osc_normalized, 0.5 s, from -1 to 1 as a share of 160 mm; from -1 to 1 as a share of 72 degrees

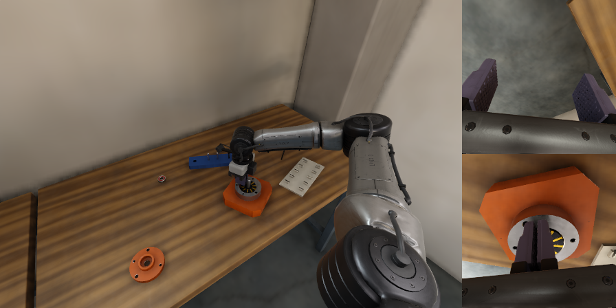R 286 -615 938, 0 0 -100, -25 -97 0, 3. L 517 82 1158, 0 0 -100, 0 -100 0, 94. Base. Head -75 40. Camera 182 -82 1517, 20 -74 -65, -97 -26 0

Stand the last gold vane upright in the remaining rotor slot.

[0.001, 0.000, -0.025, 0.000, 0.000, 0.000, 0.73, 0.000, 0.000, 0.000, 0.000, 0.000, 0.000, -1.00, 0.000, 0.000, 0.000, 0.000, 0.000]
